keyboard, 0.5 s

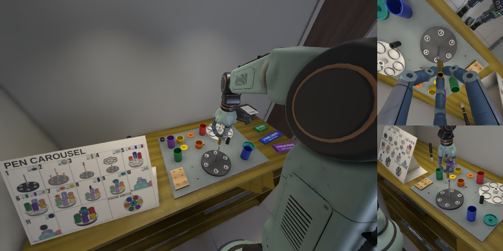R 155 410 436, -1 100 0, -86 -1 -51, 11, tips 0 -12 146, 11 7 147, -12 7 146. Base. Camera 649, 0 62 78, 100 0 0

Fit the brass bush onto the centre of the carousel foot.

> d4 f2 w4 x11
